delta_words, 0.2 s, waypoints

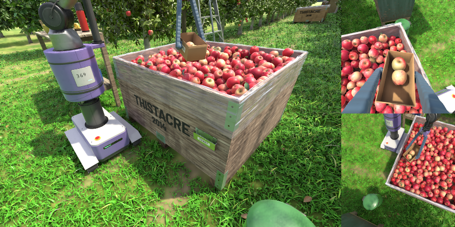R 114 194 1051, 10 94 -34, -95 -1 -30, 128. Camera 1048, -3 55 84, 100 5 0

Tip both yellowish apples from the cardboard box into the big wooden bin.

R right 11 up 1 away 66 tipaway 3 cw 6 close 1
